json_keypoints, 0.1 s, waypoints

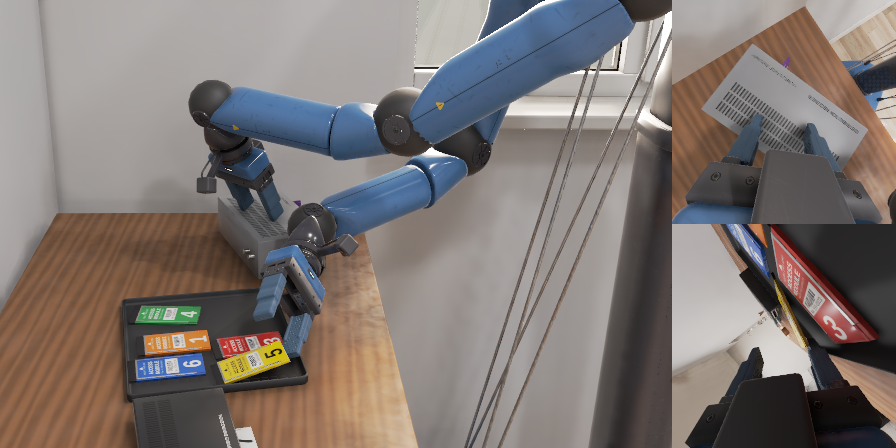R 510 242 59, 24 93 -28, -47 -14 -87, 64. L 537 -142 87, -32 -33 -89, -72 69 0, 60. Camera 525 1318 660, -7 -92 -38, -100 7 3
{"right": {"points": [481.7, 130.6, 91.7, 530.1, 248.1, 95.1, 490.9, 236.6, 22.1]}, "left": {"points": [575.3, -102.4, 193.5, 508.2, -114.7, 87.0, 565.8, -170.1, 87.0]}}

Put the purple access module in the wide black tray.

{"right": {"points": [484.5, 129.4, 90.0, 532.7, 246.9, 93.1, 493.2, 235.4, 20.3]}, "left": {"points": [574.8, -101.2, 173.8, 507.9, -112.9, 67.1, 565.7, -168.3, 66.9]}}
